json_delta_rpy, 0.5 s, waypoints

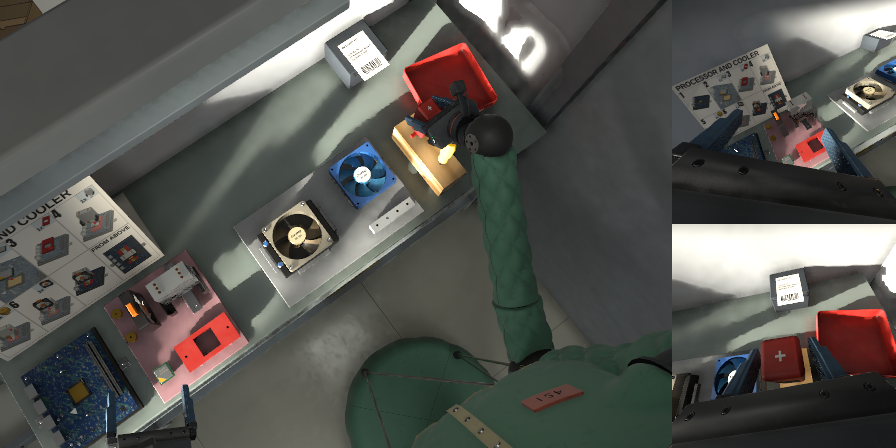R 682 -263 993, 72 12 -68, 16 -99 0, 65. L 429 476 1118, 86 -16 -48, -39 -82 -42, 110. Base. Camera 330 166 2135, 19 -12 -97, -50 -87 0

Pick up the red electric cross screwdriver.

{"right": {"position": {"x": 0.3, "y": 0.2, "z": -0.2}, "rotation": {"roll": -0.1, "pitch": -0.1, "yaw": 0.0}, "grip": 0.29}, "left": {"position": {"x": 0.0, "y": -0.3, "z": 0.2}, "rotation": {"roll": 0.1, "pitch": 0.0, "yaw": 0.0}}}
